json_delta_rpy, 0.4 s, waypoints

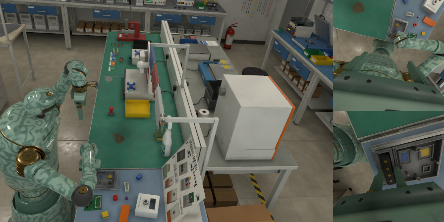R 369 -119 836, 0 0 -100, 100 -2 0, 29. L 345 -47 1254, 0 0 -100, 0 -100 0, 110. Base. Camera 554 -1221 2107, 15 80 -58, 99 -12 9

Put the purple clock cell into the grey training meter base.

{"right": {"position": {"x": 0.0, "y": 0.0, "z": 2.0}, "rotation": {"roll": 0.2, "pitch": -0.5, "yaw": -0.1}, "grip": 0.29}, "left": {"position": {"x": -0.8, "y": -0.9, "z": 0.6}, "rotation": {"roll": -0.2, "pitch": 0.0, "yaw": 0.0}}, "base": {"forward": 0.0, "left": -0.1, "turn_left": 0.0}}
